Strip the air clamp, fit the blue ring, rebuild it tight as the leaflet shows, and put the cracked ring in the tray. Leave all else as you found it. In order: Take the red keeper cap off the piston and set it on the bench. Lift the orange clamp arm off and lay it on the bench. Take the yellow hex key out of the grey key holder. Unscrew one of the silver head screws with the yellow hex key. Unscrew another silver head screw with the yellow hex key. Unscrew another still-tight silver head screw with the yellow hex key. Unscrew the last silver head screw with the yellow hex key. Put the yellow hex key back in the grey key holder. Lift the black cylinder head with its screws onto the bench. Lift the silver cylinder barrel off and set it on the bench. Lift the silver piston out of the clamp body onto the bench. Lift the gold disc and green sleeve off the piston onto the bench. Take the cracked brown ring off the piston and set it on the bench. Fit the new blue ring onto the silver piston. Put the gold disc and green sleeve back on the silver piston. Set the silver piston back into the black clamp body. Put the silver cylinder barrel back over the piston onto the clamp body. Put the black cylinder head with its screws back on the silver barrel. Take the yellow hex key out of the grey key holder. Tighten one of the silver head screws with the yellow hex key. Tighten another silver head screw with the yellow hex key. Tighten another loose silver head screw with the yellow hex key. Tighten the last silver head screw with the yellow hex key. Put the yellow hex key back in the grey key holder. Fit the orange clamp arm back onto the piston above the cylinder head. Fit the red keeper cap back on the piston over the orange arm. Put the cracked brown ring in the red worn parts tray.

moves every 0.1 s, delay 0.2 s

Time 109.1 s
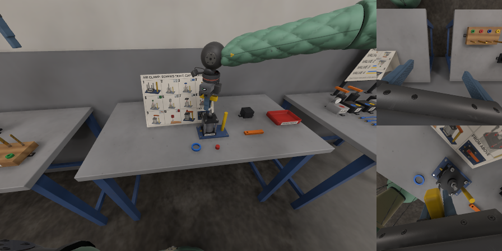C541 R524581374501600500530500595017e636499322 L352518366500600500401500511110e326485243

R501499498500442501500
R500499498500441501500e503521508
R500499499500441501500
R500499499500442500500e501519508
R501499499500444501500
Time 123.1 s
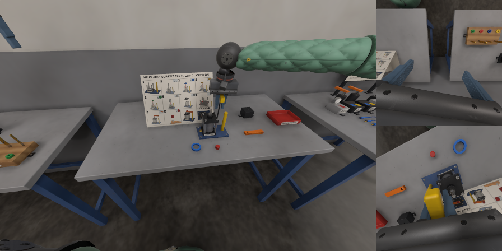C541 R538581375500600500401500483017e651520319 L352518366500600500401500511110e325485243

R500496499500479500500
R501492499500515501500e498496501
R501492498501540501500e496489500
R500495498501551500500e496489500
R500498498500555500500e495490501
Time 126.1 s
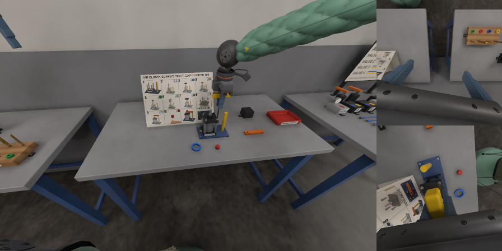C541 R538580376501600501502501400017e633475307 L352518366500600500401500511110e326485243

R502503499500500500500
hold
hold
hold
R502500498
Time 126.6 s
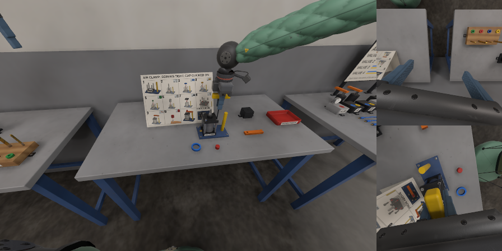C541 R538580376500600500500500400017e633475307 L352518366500600500401500511110e326485244

R502498498
R502500498
R501502498
R500502499
hold
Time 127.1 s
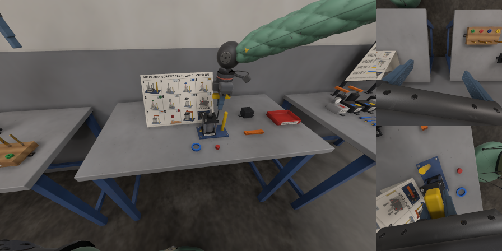C541 R538581375500600500500500400017e633475307 L352518366500600500401500511110e326484243

R501500499
hold
R501500499500496501500
R501500499500477500500e503512508
R501500499500455500500
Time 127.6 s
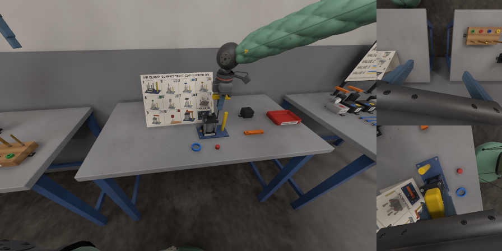C541 R538581376500600500502500400017e633476308 L352518366500600500401500511110e326485243

R501500499500443500500
R501500499500442501500e512527512
R501500499500441501500
R500500499500441500500
R500500499500442500500e508524511
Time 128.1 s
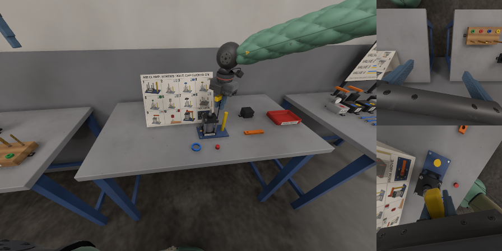C541 R538581375501600500588499453017e640487311 L352518366500600500401500511110e326484243

R500500499500441501500
R501500499500442501500e509523508
R501500499500440501500
R501500499500440501500e505522509
R501500499500441501500
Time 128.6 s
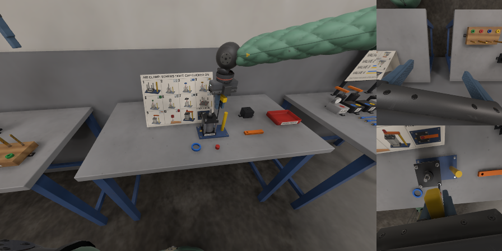C541 R538581375501600500589499545017e645498314 L352518366500600500401500511110e326485243

R501500498500442501500e504519507
R501500498500442500500
R500500499500442500500e502518508
R501500499500442500500
R501500499500444501500e502518507
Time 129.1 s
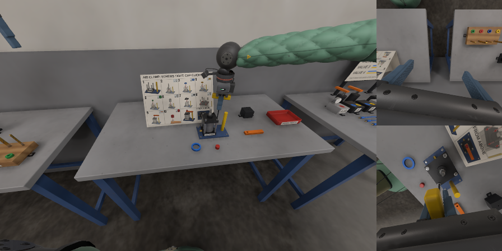C541 R538581375501600500502500600017e648507316 L352518366500600500401500511110e326485243

R501500499500444501500
R501500499500445500500e500516507
R501500499500444500500
R501500499500443500500e499515507
R501500499500444500500
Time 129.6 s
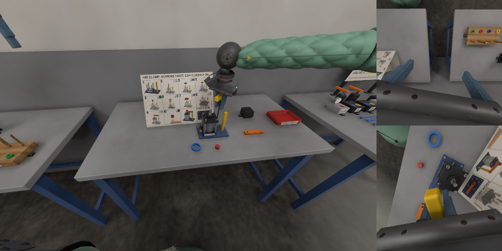C541 R538581375500600500411500545017e650515318 L352518366500600500401500511110e326485243

R501500499500444500500e500514506
R501499499500443500500
R501500499500444500500e499513506
R501498499500458500500
R501495499500494500500
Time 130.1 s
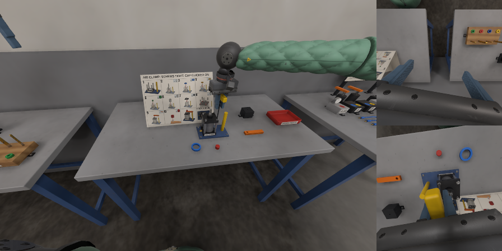C541 R538581375500600500410500456017e651521319 L352518366500600500401500511110e326485243

R501492499501526500500e496493501
R501492498501546500500e495488500
R500496498500553500500e495490501
R500498499500555501500e495490501
R501500499500555501500
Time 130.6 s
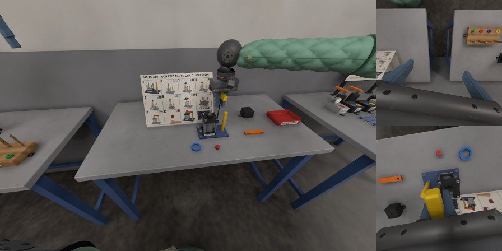C541 R538579375500600500400500508017e651517318 L351518365500600500401500511110e325485243

R501498499500555500500e495488500
R501499499500556500500
R501498499500555500500e494487500
R501499498500555501500
R501498499501556500500e494486499
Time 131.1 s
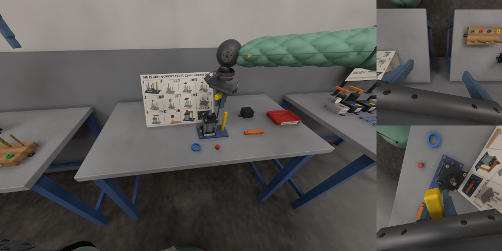C541 R538579375500600500445500584017e649511317 L352518366500600500401500511110e325485243

R501498499501557500500
R501498499500558500500e491485500
R501499499500558501500
R501498499500559500500e490483500
R501499498500558500500
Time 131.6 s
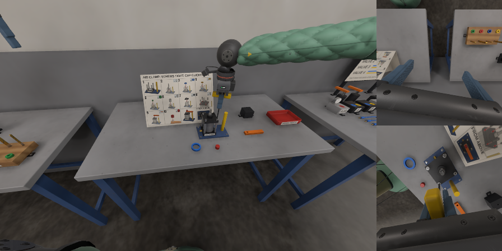C541 R538579375500600500555500584017e647502314 L352518366500600500401500511110e326485243

R500498499500559500500e488481499
R501499499500559500500
R501497499500558500500e487480498
R501498499501559500500
R501498499501558500500
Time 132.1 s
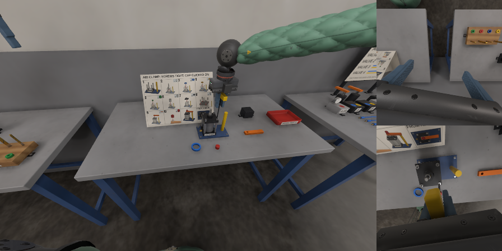C541 R538579375500600500600500492017e643492312 L352518366500600500401500511110e326485243

R501499499500559500500e485480498
R501498498500559500500
R501498498500558500500e481477497
R501498499500556501500
R501498499500547500500
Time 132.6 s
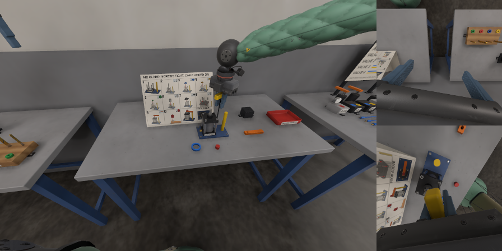C541 R538579375500600500550500413017e637480308 L352518366500600500401500511110e326484243

R501499499500534500500
R501502499500518500500
R502505499500506500500
R502505499
hold
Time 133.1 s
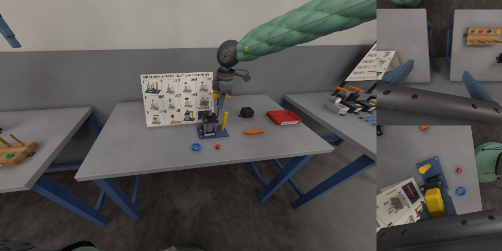C541 R538580376500600500500500400017e632474307 L352518366500600500401500511110e326484243

hold
R501500499501475500500e503511508
R501500499500450500500
R501500499500440501500
R501500499500441501500e513528512
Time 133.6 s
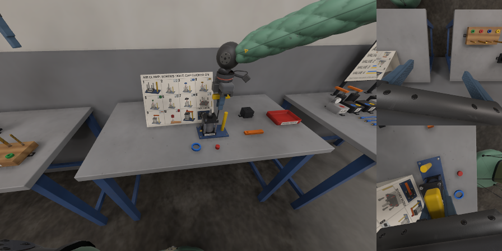C541 R539581376501600500534500406017e635478308 L352518366500600500401500511110e326484243

R501500499500441501500
R500500499501442500500
R500500499501440500500e509525511
R500500499500441500500
R501500499500440501500e507523510
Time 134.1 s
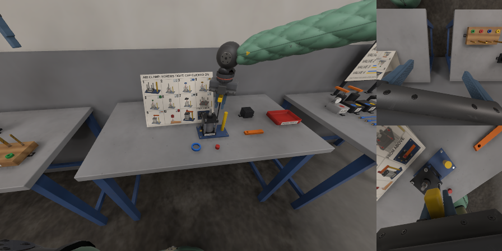C541 R538581376501600500600499496017e642491312 L352518366500600500401500511110e326485243

R501500499500441501500
R501500498500441501500
R501500498500442500500e503521509
R501500499500441500500
R501500499500442500500e502519508
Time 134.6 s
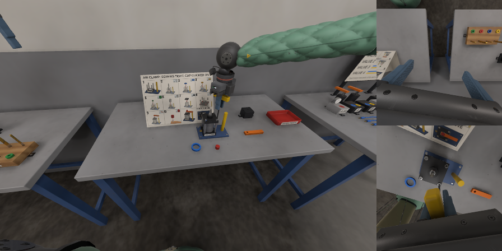C541 R538581375500600500560499580017e647501315 L352518366500600500401500511110e325485243

R501499499500442500500
R501499499500442500500e502518508
R501500499500444500500
R501500499500444500500e500515507
R501499499500446500500
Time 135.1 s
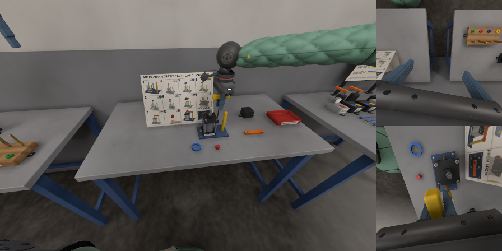C541 R538581375500600500459500591017e649510317 L352518366500600500401500511110e326485243

R501499499500444500500e501515506
R501499499500444500500
R501499499500444500500e500513506
R501499499500444500500
R501499499500444500500e499514506
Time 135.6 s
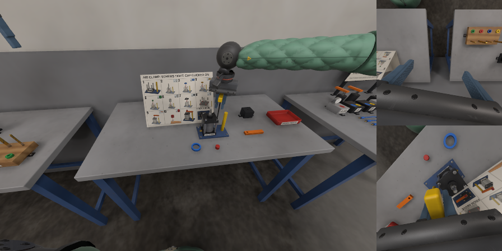C541 R538581375500600500401500514017e651517318 L352518366500600500401500511110e326485243

R501499499500444500500
R501498499501461500500e498509505
R501494499501498500500
R501492499501529500500e495490501
R501493499500547500500e494488501
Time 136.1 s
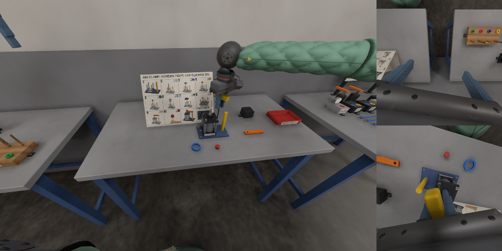C541 R538580375500600500414500448017e652521319 L352518365500600500401500511110e325485243

R500496498500554500500e494489501
R501499498500555500500e495490501
R501499499500556500500
R501498499500556501500e494488500
R501499499501555501500
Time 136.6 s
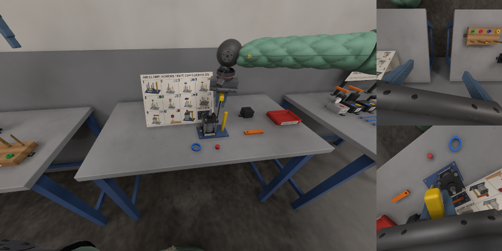C541 R538579375501600500408501540017e650514318 L352518366500600500401500511110e326485243

R501498499501556500500e494487500
R500498498500556500500
R501498499500556500500e492486500
R501499499500558501500
R501498499500559501500e492484499
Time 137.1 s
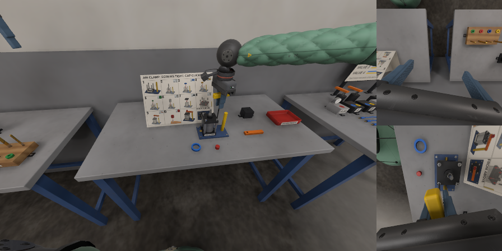C541 R538579375500600500496500600017e649506316 L352518366500600500401500511110e325484243

R501499499500559500500
R500498499500558500500e489483500
R501499498500557500500
R501498499501558500500e489482498
R501498499500558500500
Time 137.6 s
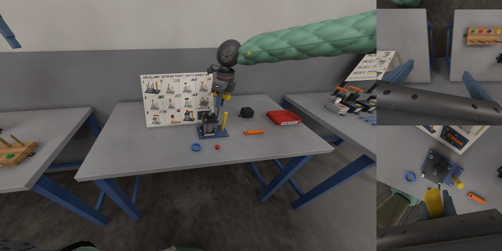C541 R538579375500600500580500560017e646497313 L352518366500600500401500511110e326485243

R501498499500559500500e487481499
R501498499500557500500
R501498499500558500500e485478498
R501499499500558500500
R501498498500558500500
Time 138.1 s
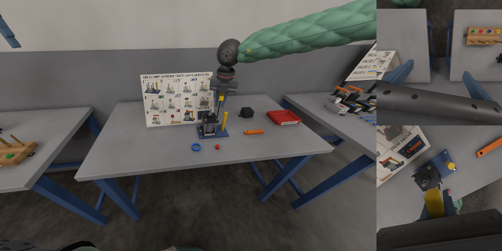C541 R538579376500600500591500459017e640486310 L352518366500600500401500511110e326485243

R502499498500558500500e481478497
R501498499500556500500
R501498499500546500500
R501499499500531500500
R501502499500516500500
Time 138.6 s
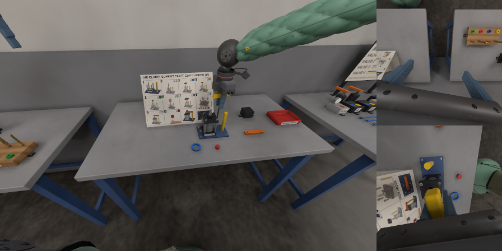C541 R538579375500600500510500400017e633474306 L352518366500600500401500511110e326485243

R501505499
R501505499
hold
hold
R501500499501475500500e504512508
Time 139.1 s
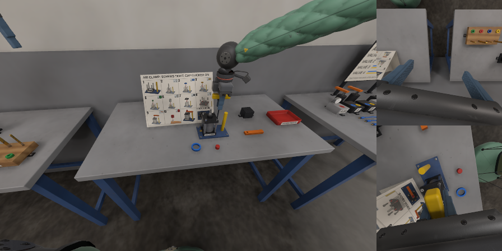C541 R538581376500600500500500400017e631473307 L352518366500600500401500511110e326485243

R501500499501450500500
R501499499500442501500
R501500499500442501500e514529512
R501500499500441501500
R500500499500442500500e509525512
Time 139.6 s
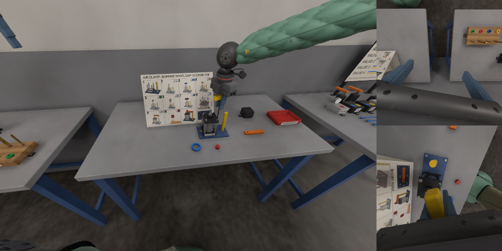C541 R538581375500600500570500429017e638483309 L352518366500600500401500511110e326484243

R500499499500442500500
R500499499501441500500e508524510
R501500499500442501500
R501500499500442501500e507523509
R501499499500441501500
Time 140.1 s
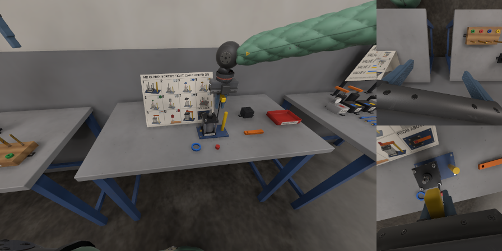C541 R538580375501600500596499528017e644494313 L352518366500600500401500511110e326484243

R501499498500441501500e504520509
R501499499500441500500
R501499498500442500500e503519508
R501499499500443500500
R501500499500444501500e502518507
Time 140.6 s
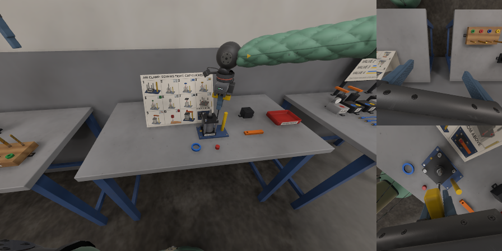C541 R538581375501600500521500598017e648504315 L352518366500600500401500511110e326485243

R501500499500444500500
R501499498500443500500e500517508
R501499499500444500500
R501499499500444500500e500515507
R501499499500444500500
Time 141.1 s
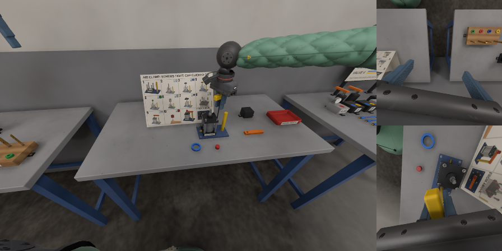C541 R538581375500600500427500568017e650513317 L352518366500600500401500511110e326485243

R501499499500445500500e499513506
R501499499500445500500
R501499499500445500500e499513506
R501499499500445500500
R501498499500461500500
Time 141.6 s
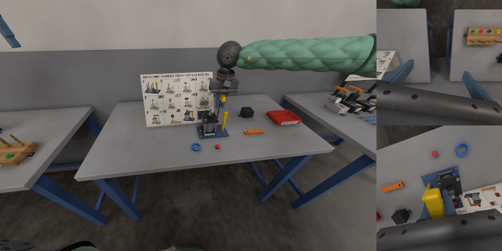C541 R538580375500600500407500464017e651519319 L352518366500600500401500511110e326485243

R501494499501497500500e496498503
R501492499501530500500e495490501
R501493498501548500500e494487500
R500497498500553500500e494489501
R501498499500556500500
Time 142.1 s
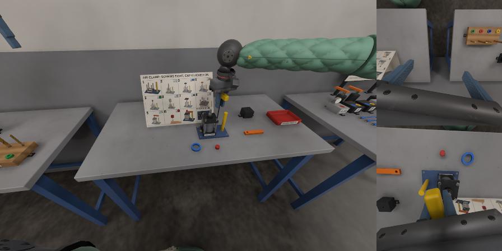C541 R538579375500600501402500479017e651518318 L351518365500600500401500511110e325485243

R501498499500556500500e494489501
R501499499500555501500
R501498499500555501500e494487500
R501499499500555500500
R500498498501555500500e492486500
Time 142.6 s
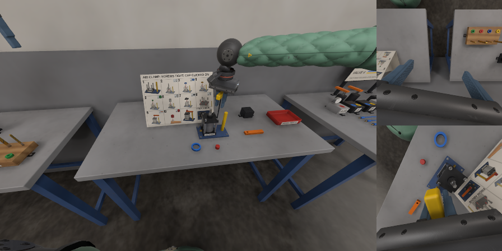C541 R538579375500600500431500573017e650511316 L352518366500600500401500511110e326485243

R501499498501557500500
R501498499500557501500e493486499
R501498499500559501500
R501498499500558500500e490483500
R501499499500559500500
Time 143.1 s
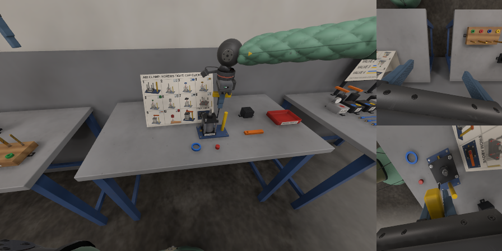C541 R538579375500600500527500596017e648503314 L352518366500600500401500511110e326485243

R500498499500558500500e490483499
R501499499500558500500
R501498499500558500500e487481499
R501498499500559500500
R501498499501559500500e485479498
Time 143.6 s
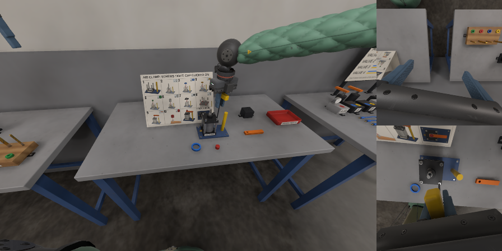C541 R538579375500600500598500522017e644493312 L352518366500600500401500511110e326485243

R501498499501558500500
R501498498500558500500e483478497
R501498498500559500500
R501498499500561500500e479475497
R501499499500558500500
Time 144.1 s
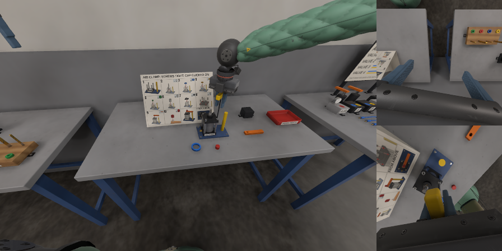C541 R538579375500600500566500425017e637480308 L352518366500600500401500511110e326485243

R501498499500545500500
R501499499500530500500
R502502499500515500500
R502506499500505501500
R501505499
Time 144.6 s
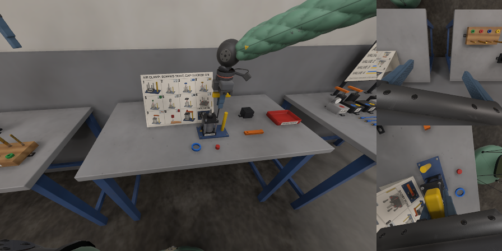C541 R538579376501600500501500400017e631472306 L352518366500600500401500511110e326485243

hold
hold
R501500498501500500500
hold
R501500499500500500500
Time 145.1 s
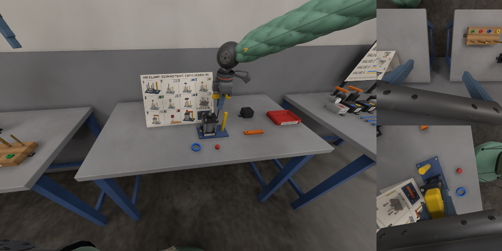C541 R538581376500600500500500400017e631472306 L352518366500600500401500511110e326485243

R501500499500496500500
R501500499500475500500e504513509
R501500499500452500500
R501500499500441500500
R501500499500441501500e514529513
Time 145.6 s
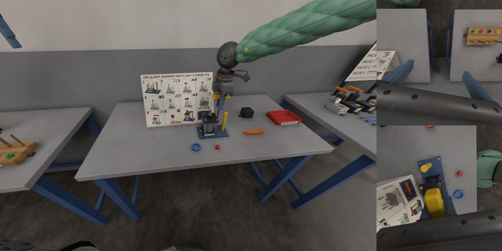C541 R538580376501600500534500406017e634476308 L352518366500600500401500511110e326484243

R501500499500442501500
R500500499501441500500
R500500499501441500500e509526512
R501500499500441501500
R501500499500441501500e507524510
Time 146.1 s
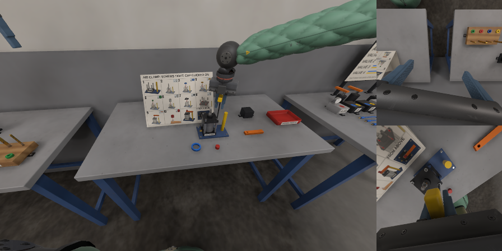C541 R538580375501600500599499485017e641489311 L352518366500600500401500511110e326485243

R501500499500440501500
R501500499500441500500e505522510
R501500499500442500500
R501500498500441500500e503520509
R501500498500441501500
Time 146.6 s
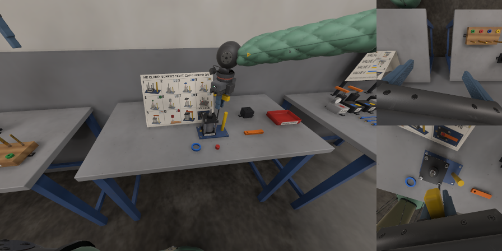C541 R538581375501600500561500579017e646500314 L352518366500600500401500511110e326485243

R501500499500442501500e502519508
R501500499500442500500
R501500499500444500500e501517508
R501500499500445500500
R501500499500444500500e501516507
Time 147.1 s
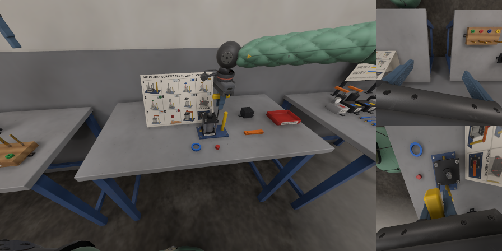C541 R538580375500600500460500592017e649508316 L352518366500600500401500511110e326485243

R501500499500444500500
R501500499500444500500e501515506
R501500499500444500500
R501500499500444500500e500515506
R501500499500444500500
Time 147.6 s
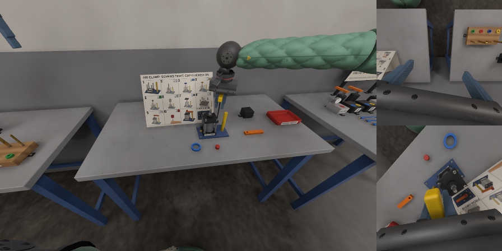C541 R538580375500600500401500515017e650516318 L352518366500600500401500511110e326485243

R501500499500444500500e500514506
R501498499500458500500
R501494499500489500500
R501490498500509500500
R501487498501509500500
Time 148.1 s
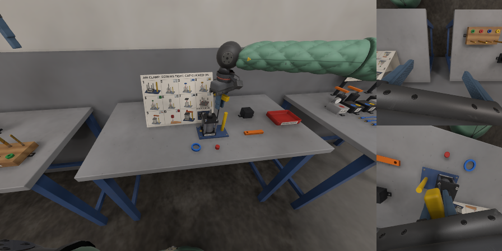C541 R538580375500600500417500444017e651520319 L352518366500600500401500511110e325485243

R506485502501507500500
R516479510500514500500e502492495
R528480520500524501500e505491491
R539489528500534501500e508496490
R545500532500539500500e510503491
